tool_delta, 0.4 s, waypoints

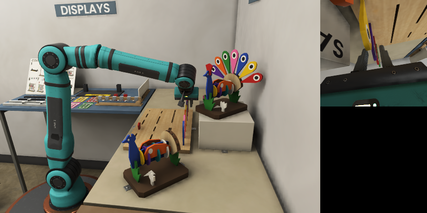R 122 391 1074, 10 79 60, -99 0 16, 30. Camera 1351, -1 35 94, 100 4 0

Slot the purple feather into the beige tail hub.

R500500504500500500500
